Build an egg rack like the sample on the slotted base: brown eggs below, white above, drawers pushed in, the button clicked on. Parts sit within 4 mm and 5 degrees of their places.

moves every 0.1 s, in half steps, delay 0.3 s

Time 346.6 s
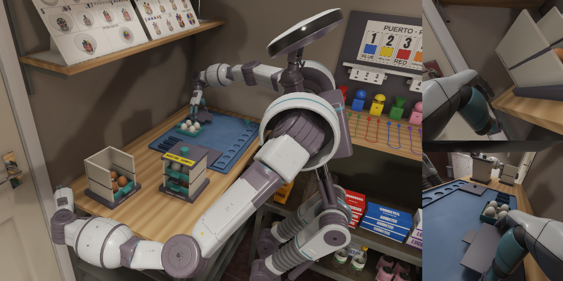C531 R493721706527595487450502413119t521483650i530634651m505621655e563632668 L366723494475577559539564434060t521482653i530402655m506402655e490683403

Rt500496498i500502498m500513493
Rt501500500i500499500m500507495
Rt501501501i500498501
hold
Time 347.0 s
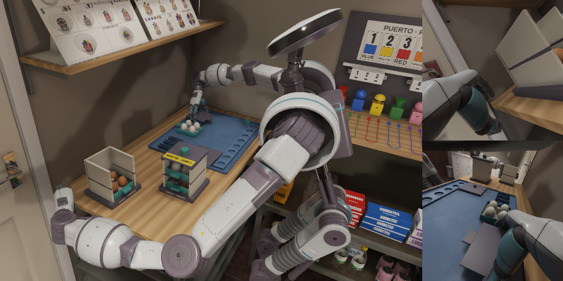C531 R493721706527595487450503413119t520475645i530642646m505636652e563632668 L366723494475577559539564434060t521482653i530402655m506402655e490683402

hold
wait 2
R509500496t500503502i500497502m500497502e513490507
R516500491500502500500t500502501i500499500m500499500e530486513
R523500491500504500500t500506502i500497501m500498500e538486515
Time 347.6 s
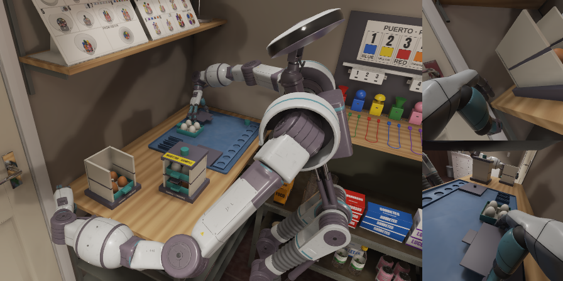C531 R493721706527595487450503413119t521476646i530640647m505641648e563632668 L366723494475577559539564434060t521482653i530402655m506402655e490683402

R523502489t500501501i500499501m500498501
R521500490498504500500t500501500i500499501m500499501
R516500491t500504501i500497501m500498501
R510500494t501499500i500500501m500500501
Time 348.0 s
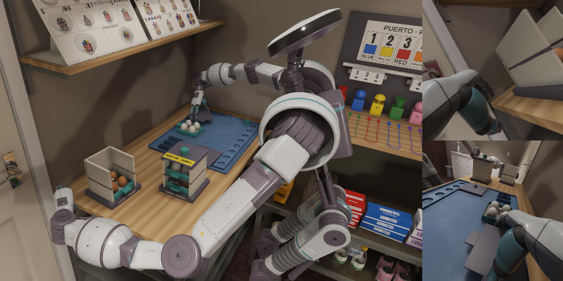C531 R497721704527595487449503414119t521480647i530638648m505639648e570629670 L366723494475577559539564434060t522482653i530402655m506402655e490683403

Rt501500500i500501500m501500500
Rt500503501i500498501m500499500
Rt500500501m500499501
R500500500t500502502i500496503m500496503
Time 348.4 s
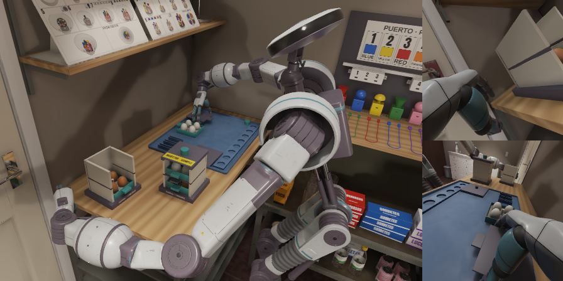C531 R500721703527595486448503415119t521481648i530637649m505638650e574628672 L366723494475577559539564434060t521482653i530402655m506402655e490683403

Rt500502502
Rt500504503i500497502m500495503
Rt500501501i500499500m500495502
Rt500500499m500495501
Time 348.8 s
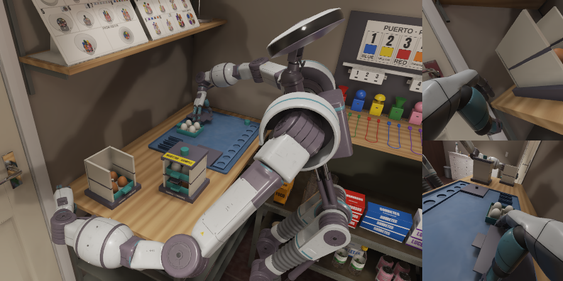C531 R500721703527595486448502415119t522482650i530635651m506635652e574628672 L366723494475577559539564434060t521482653i530402655m506402655e490683403

Rm500495501
Rm500496500
Rm500494501
Rt500499500m500495500
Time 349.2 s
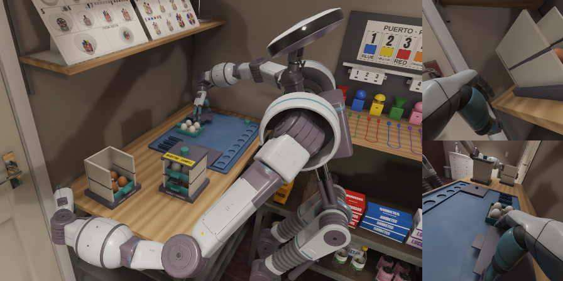C531 R500721703527595486448503415119t521482650i530634651m506629654e574628672 L366723494475577559539564434060t521482653i530402655m506402655e490683403

Rm500495500
Rm500496500
Rm500495500
Rm500495500
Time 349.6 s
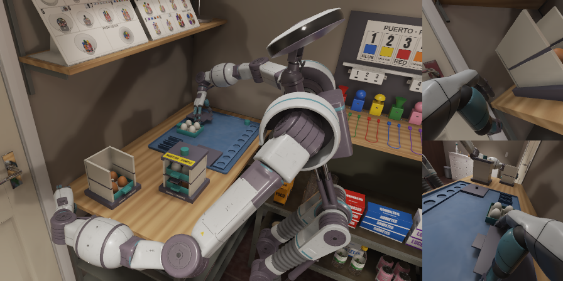C531 R500721703527595486448502415119t521481649i530634651m506622654e574628672 L366723494475577559539564434060t521482653i530402655m506402655e490683403

Rt500503501i500497501m500501500
Rt500507502i500495502m500501500
Rt500511503i500493502m500499500
Rt500510502i500493502m500495500
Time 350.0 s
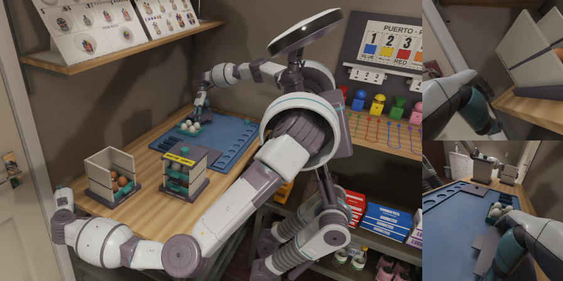C531 R500721703527595486448502415119t522482650i530633652m506620654e574628672 L366723494475577559539564434060t521482653i530402655m506402655e490683403

Rt499508502i499492502
hold
hold
R500492500i500494502
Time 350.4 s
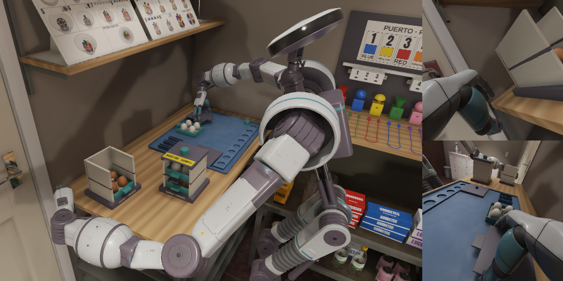C531 R500721703527595486448503415119t522485651i530631652m506620654e574628672 L366723494475577559539564434060t521482653i530402655m506402655e490683403

R500482500
R500474502
R500468500
R500462500
R500458500
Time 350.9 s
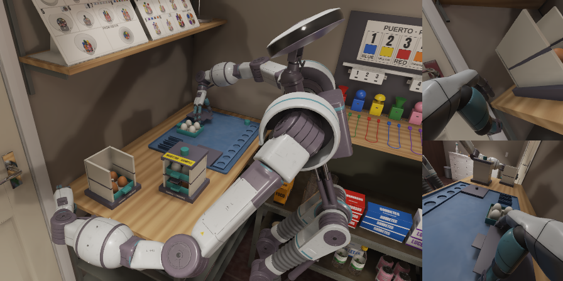C531 R500717703527595486448503415119t522485651i530632652m506620654e575627672 L366723495475577559539564434060t521482653i530402655m506402655e490683403

R500464500
R500474500
R500486500
hold
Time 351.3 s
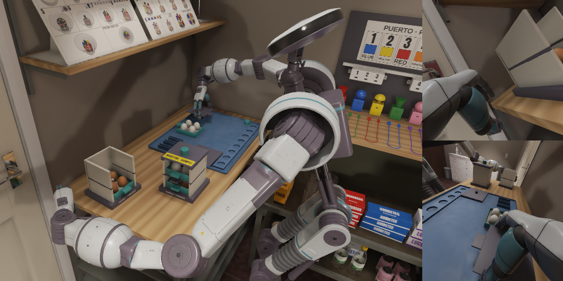C531 R500710703527595486448503415119t522485651i530632652m506620654e578624673 L366723494475577559539564434060t521482653i530402655m506402655e490683403

Rt498507501
hold
R498496498
R497480487e514484503
R492464472e525474506
R486460444e538474506
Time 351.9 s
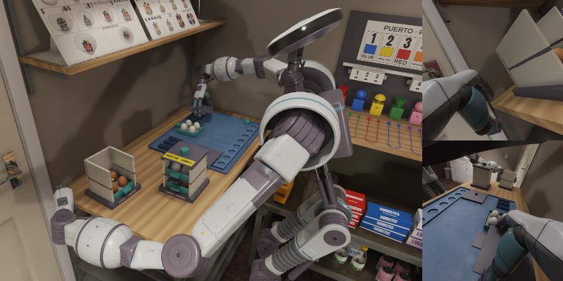C531 R500708703527595486448502415119t521486651i530632652m506620654e579623673 L366723495475577559539564434060t522482653i530402655m506402655e490683403

R480466417500502502500e541478507
R476474404500502502500e538482506
R475476404e528484504
R475480402
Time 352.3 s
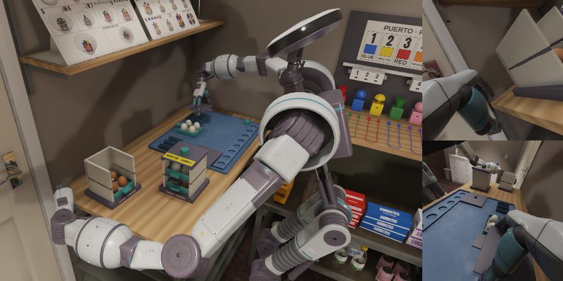C531 R498702694527595487448503415119t521486651i530632652m506620654e586618675 L366723494475577559539564434060t521482653i530402655m506402655e490683403

R473478402
R475478402t498504501i500492503m501494501
R475478402
R475478402500502502500e502492500
